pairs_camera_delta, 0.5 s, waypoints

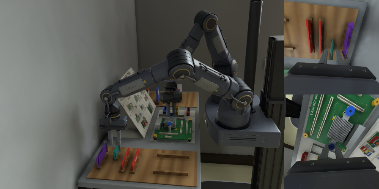R 161 102 1461, 6 94 34, -94 16 -29, 20. L -117 209 1167, 5 93 35, -98 -2 19, 24. Base. Camera 679, -5 -94 -35

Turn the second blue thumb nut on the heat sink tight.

R: position x=+0 y=+0 z=+0 rotation rx=+0.7 ry=+11.8 rz=+4.4 grip=-6 | L: position x=+0 y=+0 z=+0 rotation rx=-0.1 ry=+0.0 rz=+0.0
